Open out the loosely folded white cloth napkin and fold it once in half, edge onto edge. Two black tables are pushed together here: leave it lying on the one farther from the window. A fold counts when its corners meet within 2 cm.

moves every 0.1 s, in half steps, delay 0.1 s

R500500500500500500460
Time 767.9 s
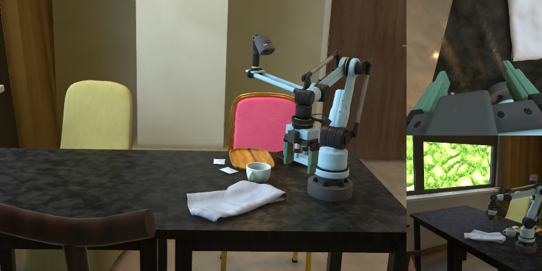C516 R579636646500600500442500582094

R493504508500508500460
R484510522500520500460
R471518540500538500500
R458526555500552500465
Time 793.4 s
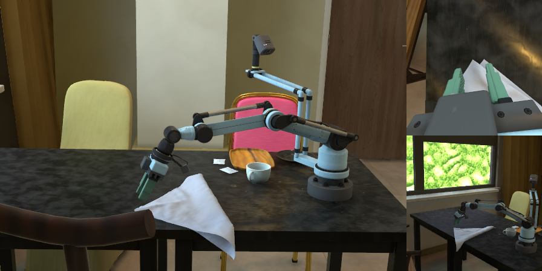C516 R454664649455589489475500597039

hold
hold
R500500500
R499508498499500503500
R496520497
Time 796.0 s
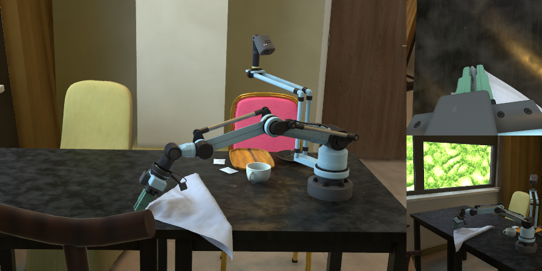C516 R452676648451586488476500597010

R501506497499500498495
hold
hold
hold
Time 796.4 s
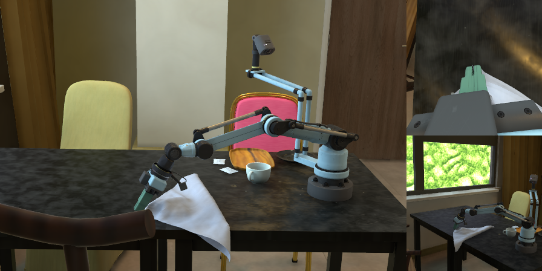C516 R452676648451586488477500597002

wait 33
R502504499
R504492500
R507476501
R510456502
R513444503
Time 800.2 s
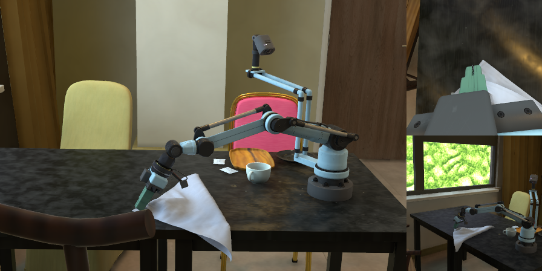C516 R453673648451587488476500597002

R510448502
R507460501
R504478500
hold
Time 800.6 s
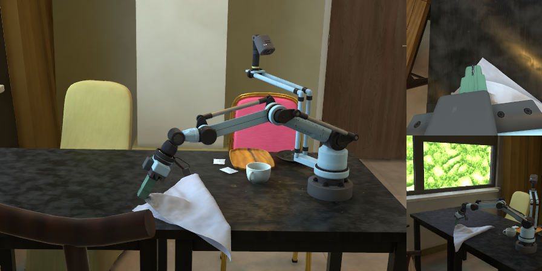C516 R455663649451587488476500597002

hold
hold
R513486504502500495500
R530470510504500487500
R552448514506500477500
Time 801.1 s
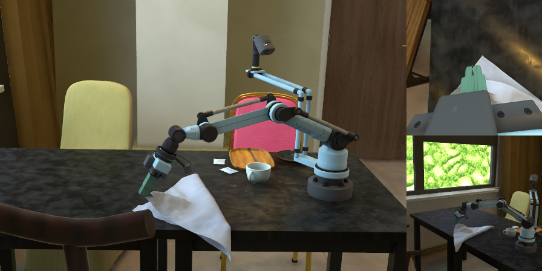C516 R457661649453588489476500597002

R569432517507500470500
R584422520507500465500
R594420522508500462500
R602424524508500462500
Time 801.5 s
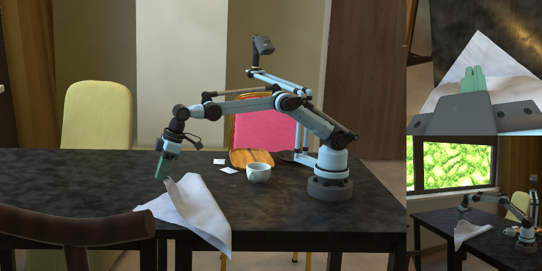C516 R474645653476597494477500597002

R607432526508500467500
R613444528506500477500
R617456528503500485500
R623470530504500489500
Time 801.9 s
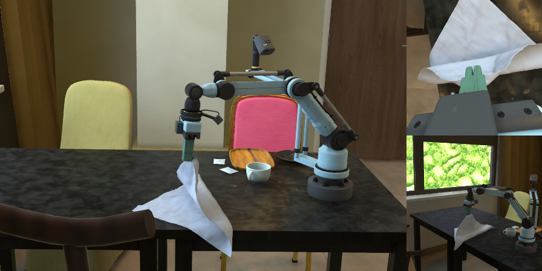C516 R493634658492600498477500597002

R625484531504500489500
R625500531503500492500
R627512530503500492500
R623532530
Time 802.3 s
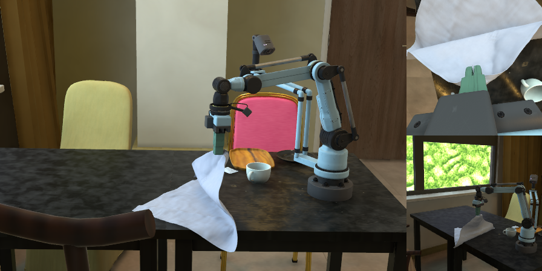C516 R522632665499600500476500597002

R616550529
R606564527
R594572522
R579576518
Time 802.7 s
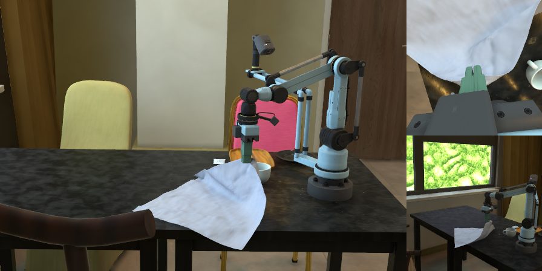C516 R541642670500600500476500597002

R564576515
R551576512
R544574511
R533562508
